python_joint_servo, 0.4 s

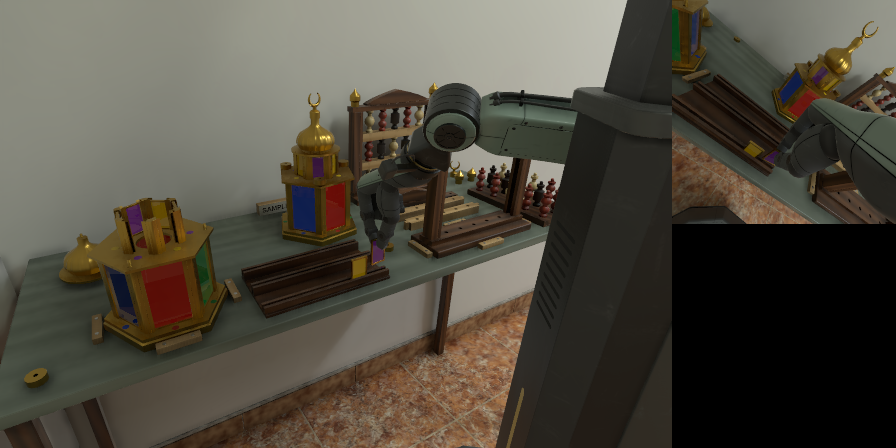R joints -82 -25 120 -27 -68 48, 192 294 85, 0 0 -100, 78 62 0, 0, tips 20 48 148, 22 65 150, 8 52 78, -13 50 70. Torso joints 753. Base. Camera -457 284 423, 89 12 -43, 13 -99 -1
arm.servo_j([-1.436, -0.440, 2.095, -0.467, -1.195, 0.832])
arm.gripper.move(0.000)
arm.move_thumb(0.020, 0.048, 0.148)
arm.move_index(0.022, 0.065, 0.150)
arm.move_middle(0.008, 0.052, 0.078)
arm.move_ring(-0.013, 0.050, 0.070)
torso.move(0.753)
base.move(0.000, 0.000, 0.000)

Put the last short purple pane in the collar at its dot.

arm.servo_j([-1.257, -0.446, 2.320, -0.148, -1.232, 0.225])
arm.move_thumb(0.021, 0.057, 0.145)
arm.move_index(0.024, 0.055, 0.147)
arm.move_middle(0.008, 0.053, 0.076)
arm.move_ring(-0.014, 0.052, 0.068)
